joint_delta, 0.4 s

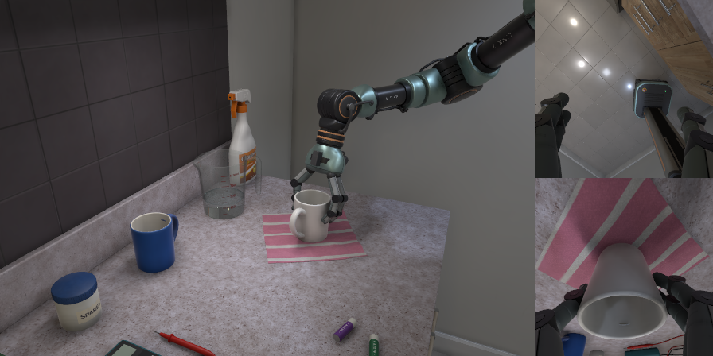R joints -8 52 99 -121 70 66, 455 -437 64, 28 16 -95, -50 87 0, 70, tips 0 -46 146, 12 41 147, -12 40 147. L joints -19 136 122 -58 50 -62, 411 361 303, 0 0 -100, 0 -100 0, 126, tips 0 75 145, 12 -74 147, -12 -74 147. Torso joints 884. Camera 814 288 495, -30 -86 -40, -94 33 0

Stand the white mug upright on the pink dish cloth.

R499501501501499501507t500496500i500504500m500504500 L499501500501499499500
